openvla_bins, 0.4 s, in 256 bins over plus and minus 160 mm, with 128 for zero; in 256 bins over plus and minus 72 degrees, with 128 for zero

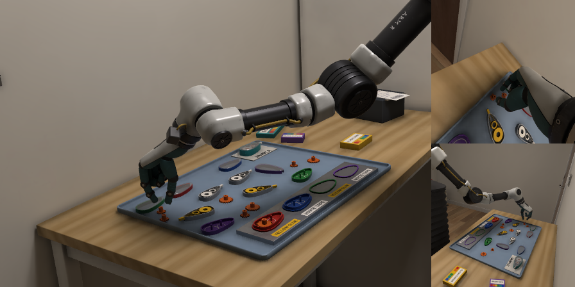R -116 115 1241, 8 95 31, -93 -4 35, 7, tips 15 31 125, 16 62 125, 6 44 74, -10 41 66, -21 39 60. Base. Camera 546, -8 -95 -31

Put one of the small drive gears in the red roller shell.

129 149 135 128 128 128 19 128 128 128 128 128 128 128 128 128 128 128 128 128 128 128 128 128 128
